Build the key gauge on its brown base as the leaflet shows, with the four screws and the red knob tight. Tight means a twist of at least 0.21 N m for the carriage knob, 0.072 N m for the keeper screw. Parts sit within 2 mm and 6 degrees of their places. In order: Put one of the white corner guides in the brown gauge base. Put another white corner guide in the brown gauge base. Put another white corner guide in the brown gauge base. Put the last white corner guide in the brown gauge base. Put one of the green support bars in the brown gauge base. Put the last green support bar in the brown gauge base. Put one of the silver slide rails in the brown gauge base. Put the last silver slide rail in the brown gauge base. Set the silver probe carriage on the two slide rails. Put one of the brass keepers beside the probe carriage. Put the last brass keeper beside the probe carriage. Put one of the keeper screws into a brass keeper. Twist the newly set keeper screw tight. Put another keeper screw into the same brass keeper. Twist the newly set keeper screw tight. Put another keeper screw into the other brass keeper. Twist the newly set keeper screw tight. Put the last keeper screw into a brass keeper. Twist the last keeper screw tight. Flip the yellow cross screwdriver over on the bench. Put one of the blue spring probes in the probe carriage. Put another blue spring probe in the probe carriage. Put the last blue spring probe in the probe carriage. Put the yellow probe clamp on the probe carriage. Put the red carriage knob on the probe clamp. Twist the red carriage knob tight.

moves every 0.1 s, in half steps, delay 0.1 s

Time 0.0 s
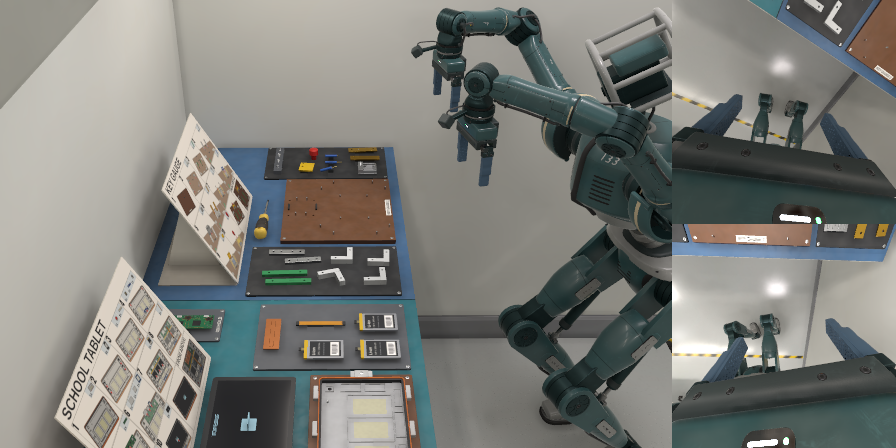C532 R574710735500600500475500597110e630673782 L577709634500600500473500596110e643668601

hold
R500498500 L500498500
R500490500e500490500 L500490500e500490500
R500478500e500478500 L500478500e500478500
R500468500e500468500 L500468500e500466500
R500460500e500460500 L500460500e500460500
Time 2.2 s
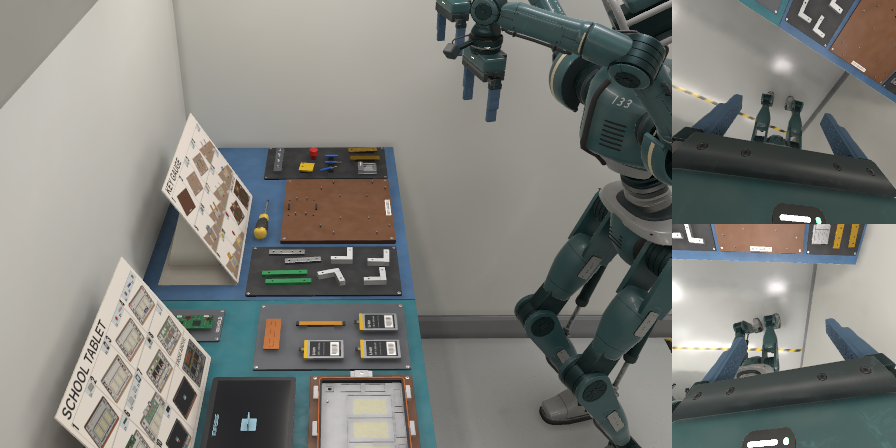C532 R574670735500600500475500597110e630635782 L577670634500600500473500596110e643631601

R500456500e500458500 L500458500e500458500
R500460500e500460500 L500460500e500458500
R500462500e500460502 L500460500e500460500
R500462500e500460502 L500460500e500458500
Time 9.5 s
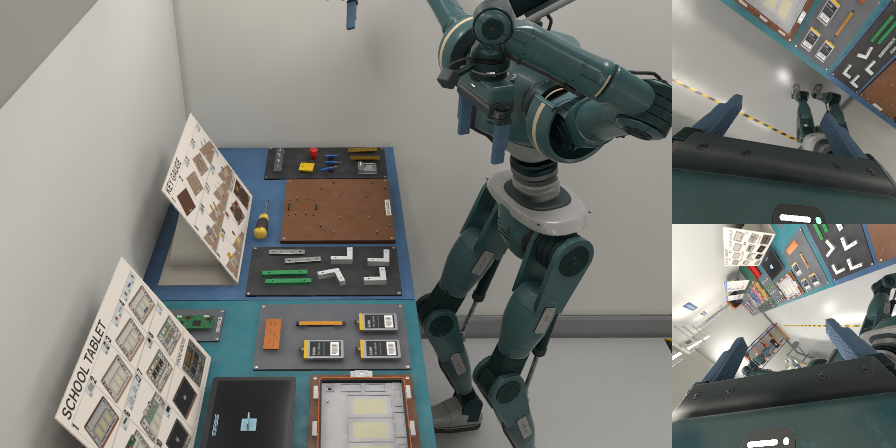C532 R502639701498558419541575552110e561637787 L561653551500600501466500594110e630632545

B528496504
B518497503
hold
hold
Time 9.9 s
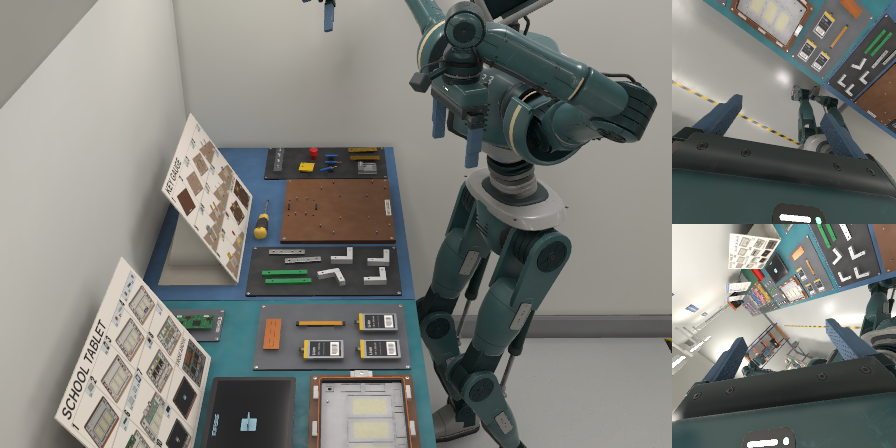C532 R490639698498558419540575553110e547637784 L552653548501600501465500594110e619632543

hold
hold
hold
hold
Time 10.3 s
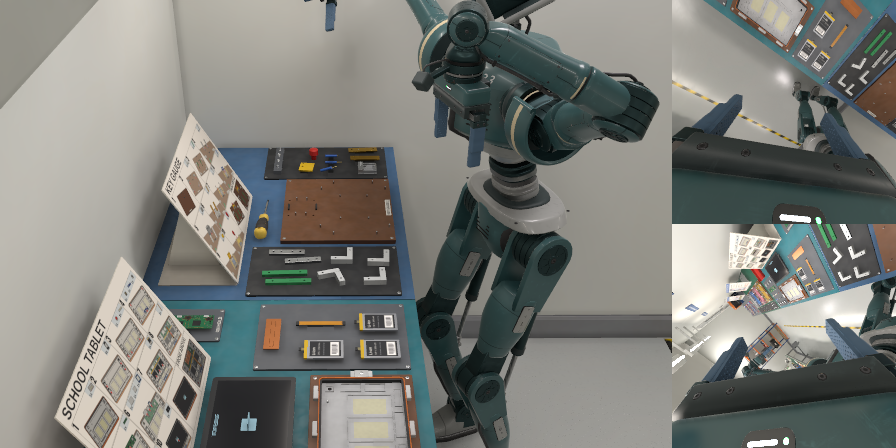C532 R491639698498558419540575553110e547637784 L553653548500600501465500594110e619632543

hold
hold
hold
R498500500496502498500
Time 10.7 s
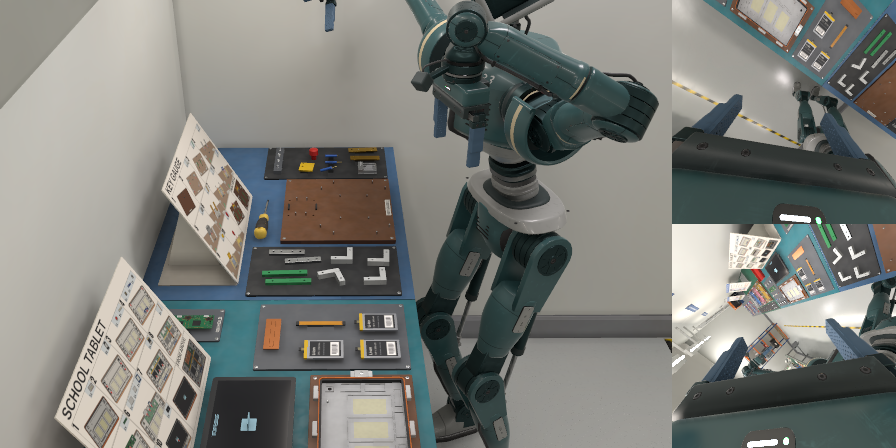C532 R491639698498558419540575553110e547637784 L552653548500600501465500594110e619632543

R496498498491504493500
R492496497485508491500
R488494495479510486500e501518508
R484492495474512480500e501522510
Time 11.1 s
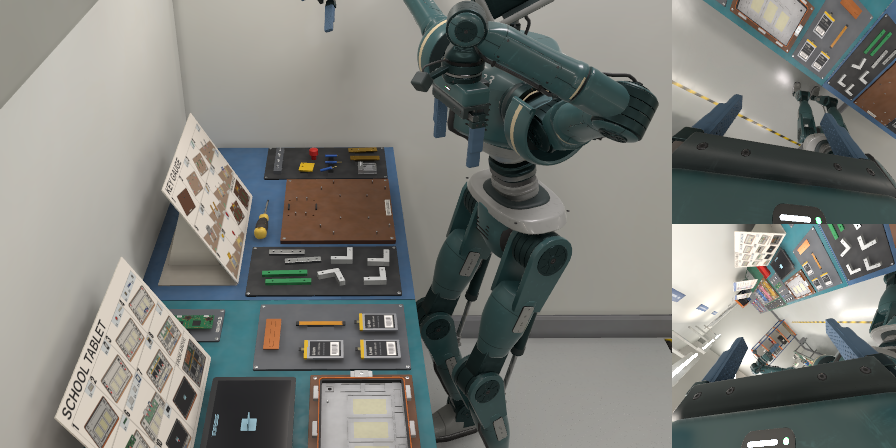C532 R490638697498551414546577545110e546640785 L552653548500600501465500594110e619632543

R482490494468516475500e499532512
R476490494462518471500e497542514
R472488496459518464500e493546511
R464488497454518458500e491554511
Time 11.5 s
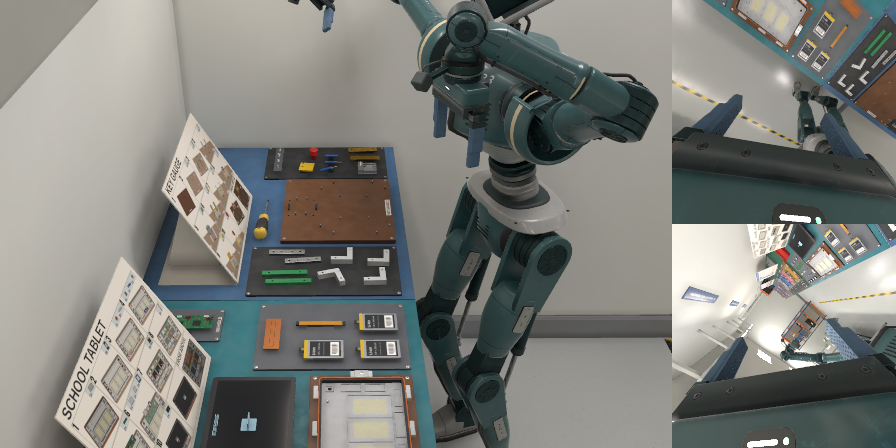C532 R486636696495529404565574519110e546646788 L552653548500600501465500594110e619632543

R458490496448520451500e489558509
R452492496445520443500
R446498495443518437500
R438510493442514429500
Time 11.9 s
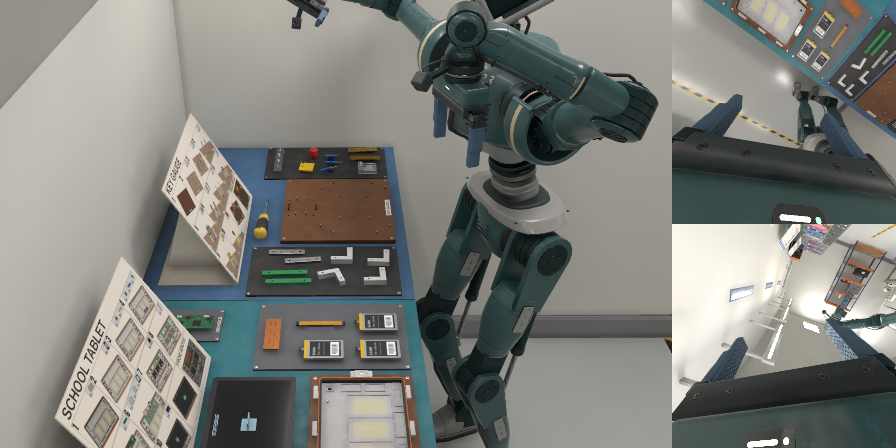C532 R476634696486495401589544485110e544658790 L552653548500600501465500594110e619632543

R435522484443510421500e469576491
R430538474442508412500e464578481
R433554460444504405500e462576475
R439576440449498399500e455572464
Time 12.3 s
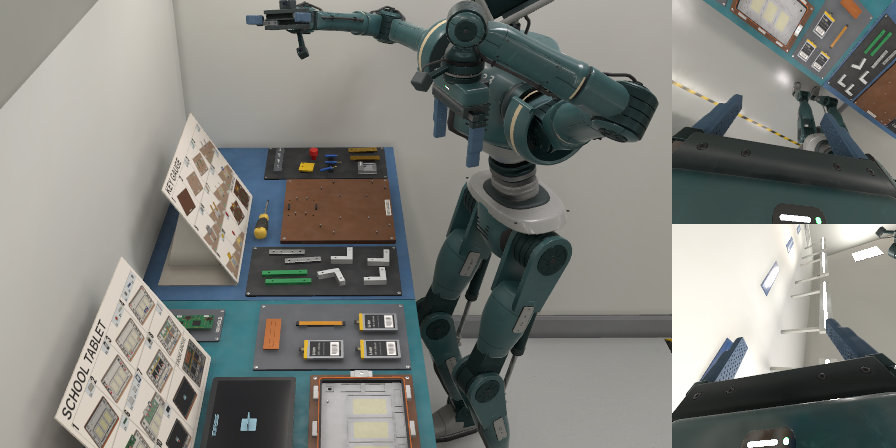C532 R462640692467468411594477474110e538674787 L552653548500600501465500594110e619632543

R451596415455492394500e450568455
R469616397462486388500
R490634389470482385500
R512646383478482384500
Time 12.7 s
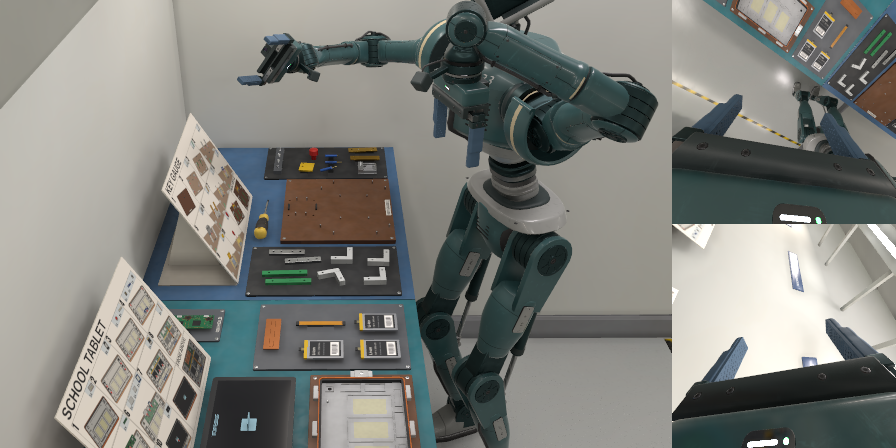C532 R453661673450475417547412497110e527689778 L552653548500600501465500594110e619632543

R537652375486482382500e453528444
R559652377492486383500e453522440
R555632396492494389500e457518440
R541606417489504395500e463516441
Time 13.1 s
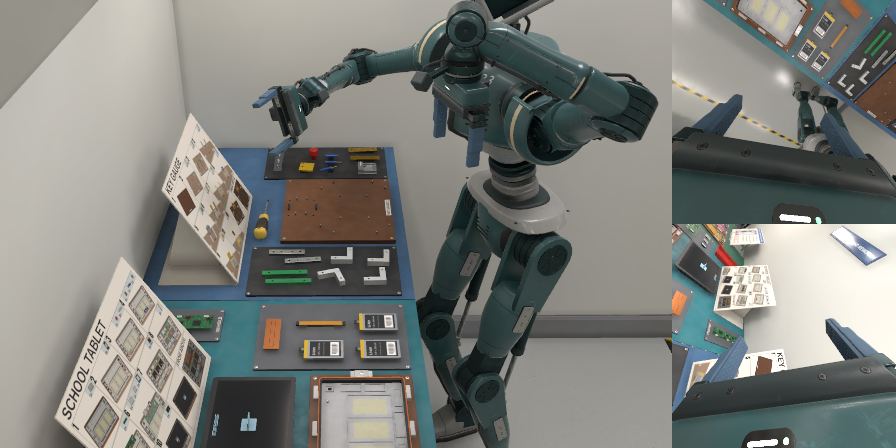C532 R462693647453510412463407509110e517696766 L552653548500600501465500594110e619632543

R536592429491512399500e465512441
R544588432497514401500e465510437
R552584436500518406500e468508435
R562584439506522408500e470504433
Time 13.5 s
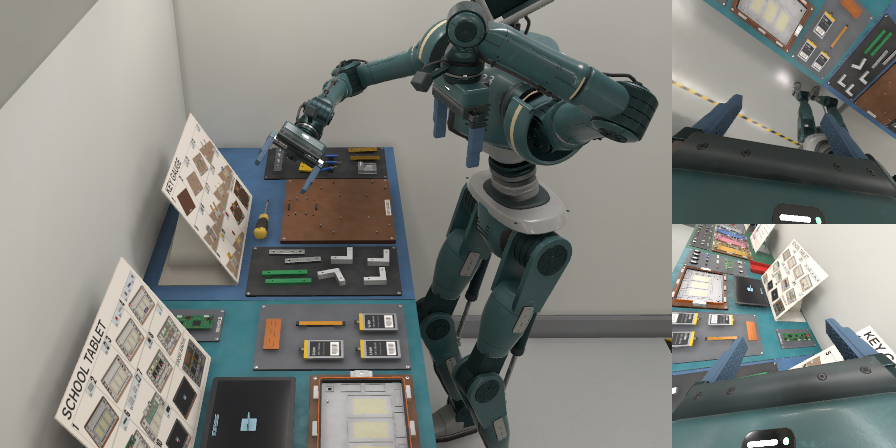C532 R471713632464537415412456519110e510700753 L552653548500600501465500594110e619632543

R567580446512524415500e474500433
R573576452515526419500e476498432
R576570463521528426500e480498434
R577566473524530432500e482494434
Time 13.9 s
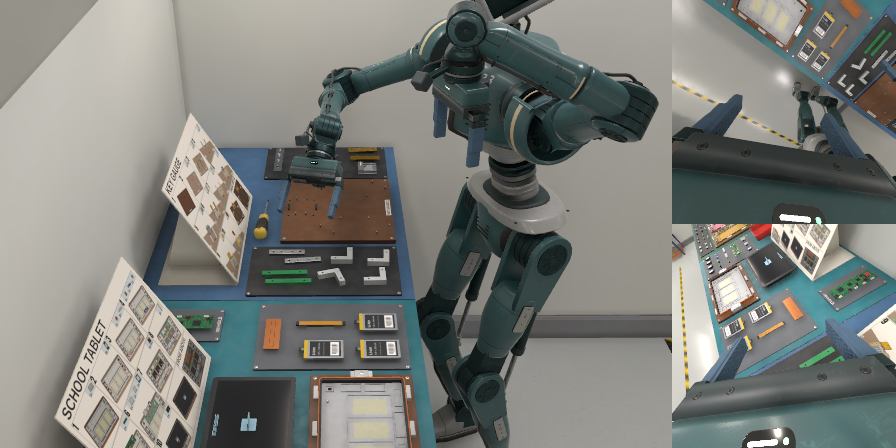C532 R485730621480562424407512535110e504700738 L552653548500600501465500594110e619632543

R574562480527534440500e484488436
R569554488531534449500e485486438
R569548494532536455500e487484439
R564544502534536461500e491486441
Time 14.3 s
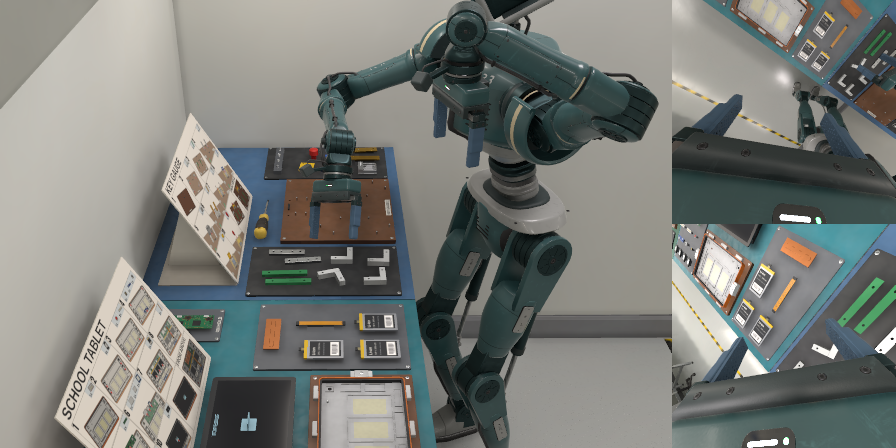C532 R500742617494582443430537561110e501699725 L552653548500600501465500594110e619632543

R558540507533536469500e495488445
R551534513532534475500e497486447
R545528516532534479500e498484452
R539524517531532485500e500486454
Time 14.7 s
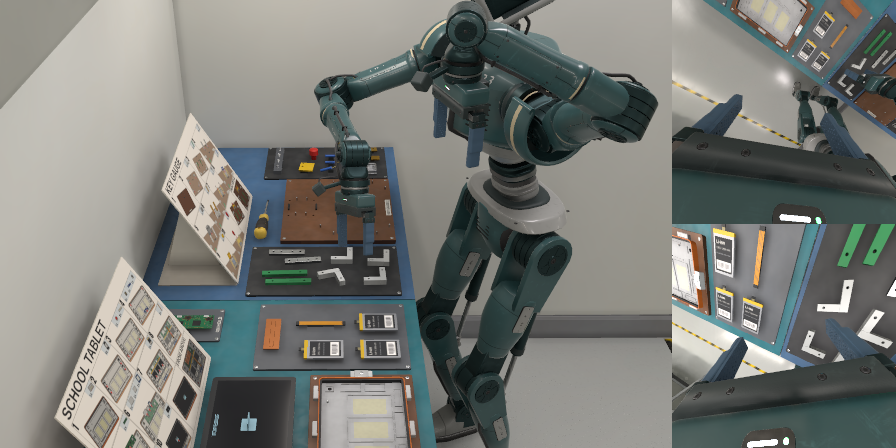C532 R512750619501593464457532584110e499696713 L552653548500600501465500594110e619632543

R535520517529530491500e502486456
R527516516527526494500e501486464
R522512518522524496500e503488468
R519510518520522498500e502490472
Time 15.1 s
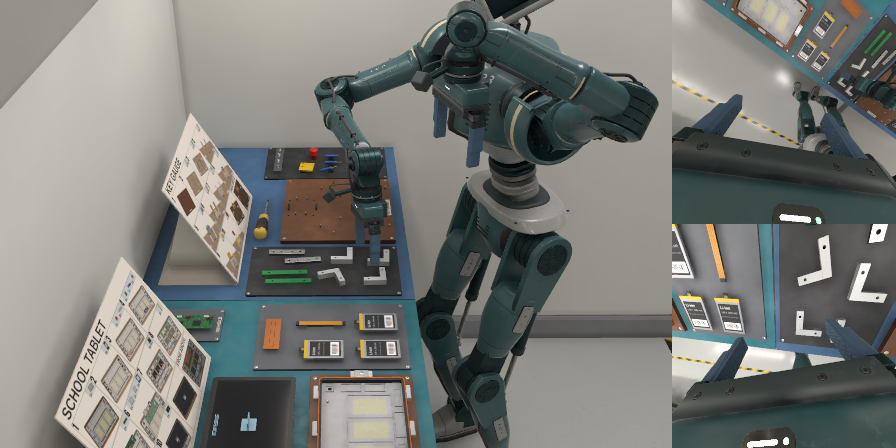C532 R519755622502599484479516596110e500693704 L552653548500600501465500594110e619632543

R515508515518520500500e502490474
R511506511516516501500e502490478
R509504511512512501500
R507502509508510501500
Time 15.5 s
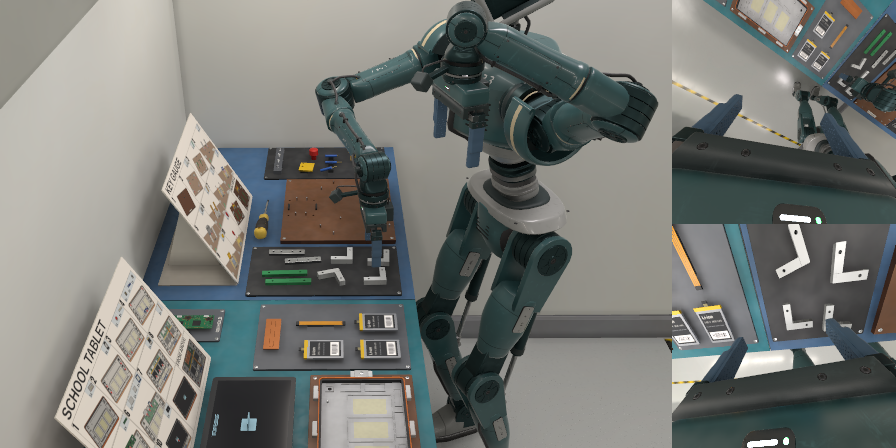C532 R522756625501600496493504600110e500691699 L552653548500600501465500594110e619632543

R505502507506506501500
hold
hold
hold
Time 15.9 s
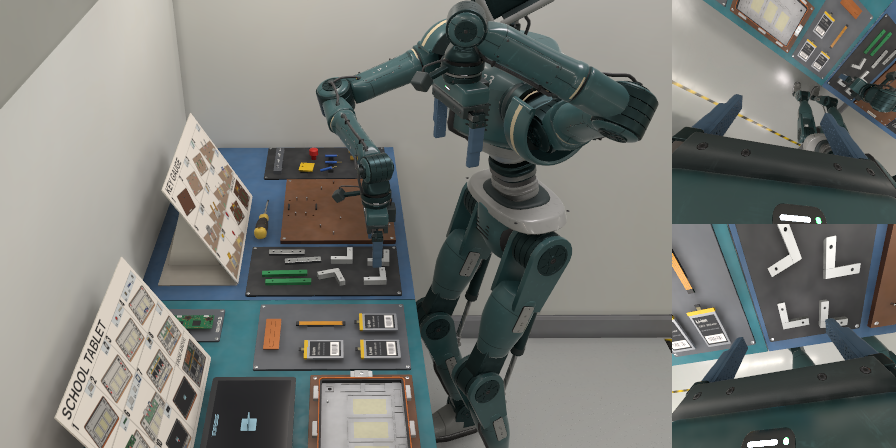C532 R523756626500600500496500600110e501691697 L552653548500600501465500594110e619632543

R500508500500500500460
R500518500500500500460
R500534500500500500460
R500544500500500500460
R500544500500500500460
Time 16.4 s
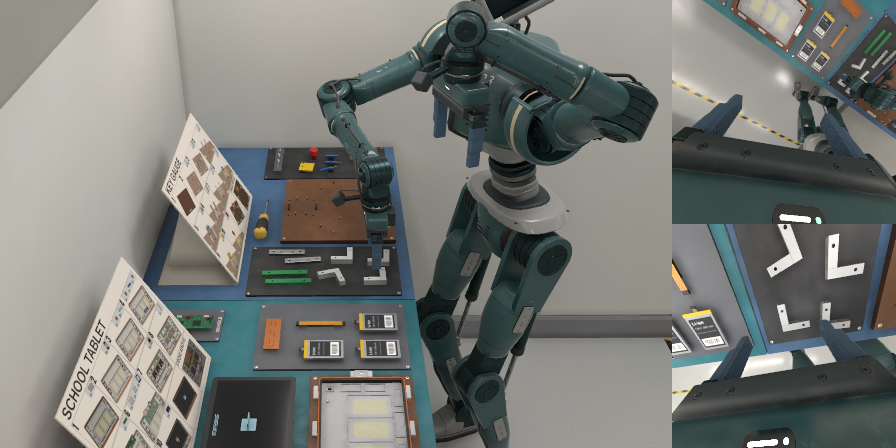C532 R523760627500600500496500600090e501693697 L552653548500600501465500594110e619632543

R500536500500500502460e504508496
R500524498500502502460e502502496
R500514500500502500463e502504500
hold
